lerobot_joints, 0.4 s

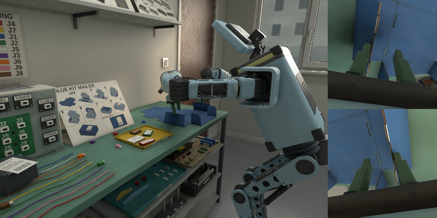R joints 102 43 -65 102 89 -89 57, 522 -167 88, 1 31 -95, -2 -95 -31, 41. L joints 119 45 -88 101 99 -76 54, 526 163 89, 1 -32 -95, -1 -95 32, 41. Torso joints 357. Base. Camera -158 1274 441, 56 -79 -26, -82 -58 0
{"right_j1.pos": 101.8, "right_j2.pos": 42.8, "right_j3.pos": -65.1, "right_j4.pos": 101.9, "right_j5.pos": 88.7, "right_j6.pos": -89.2, "right_j7.pos": 57.1, "right_grip.pos": 37, "left_j1.pos": 118.5, "left_j2.pos": 45.0, "left_j3.pos": -87.8, "left_j4.pos": 100.6, "left_j5.pos": 99.2, "left_j6.pos": -75.6, "left_j7.pos": 53.7, "left_grip.pos": 37, "t1.pos": 356.9, "forward.pos": 0.0, "left.pos": 0.0, "turn_left.pos": 0.0}

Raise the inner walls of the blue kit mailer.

{"right_j1.pos": 96.1, "right_j2.pos": 42.0, "right_j3.pos": -65.7, "right_j4.pos": 101.2, "right_j5.pos": 87.8, "right_j6.pos": -79.9, "right_j7.pos": 55.2, "right_grip.pos": 38, "left_j1.pos": 111.9, "left_j2.pos": 44.1, "left_j3.pos": -87.1, "left_j4.pos": 99.8, "left_j5.pos": 98.7, "left_j6.pos": -67.2, "left_j7.pos": 51.6, "left_grip.pos": 38, "t1.pos": 356.4, "forward.pos": 0.1, "left.pos": 0.2, "turn_left.pos": 0.0}
